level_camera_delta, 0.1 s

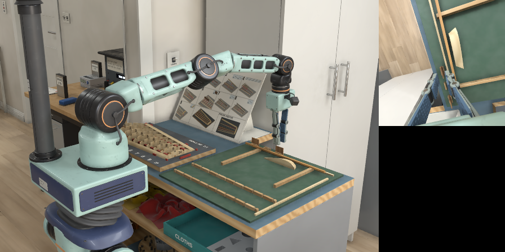R 332 627 1676, 5 100 4, -75 6 -66, 21. Base. Camera 701, 0 33 95, 100 1 0

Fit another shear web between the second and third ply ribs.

R500500500500500500500 B500500500
